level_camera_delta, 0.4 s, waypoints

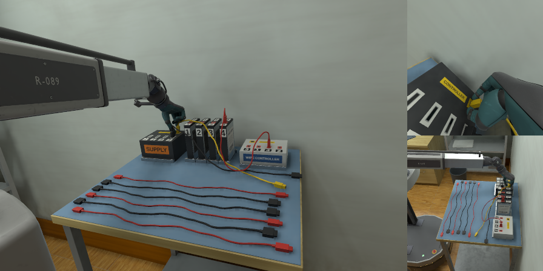R -143 285 975, 17 98 -7, 40 0 92, 3, tips 15 32 121, 16 66 122, 7 35 81, -8 30 72, -18 31 65. Base. Camera 386, -3 31 95, 100 9 0

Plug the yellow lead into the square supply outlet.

R502474502498495496506t501494501i499502501m500501505r499502509l500501506 B500500500
